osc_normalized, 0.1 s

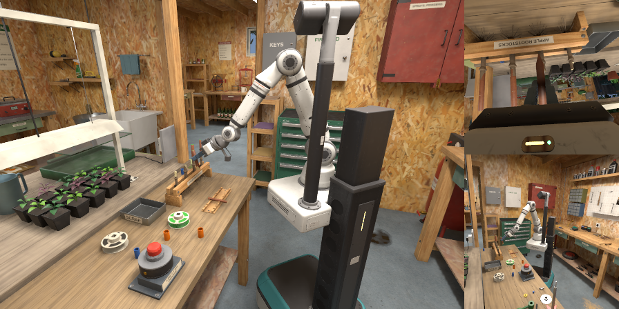R 346 496 978, 50 63 -59, -76 65 5, 14. Base. Camera -722 744 1401, 87 -36 -35, -38 -92 -1

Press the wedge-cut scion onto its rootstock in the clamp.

[0.042, 0.074, 0.057, 0.065, -0.097, -0.024, 0.99, 0.000, 0.000, 0.000]
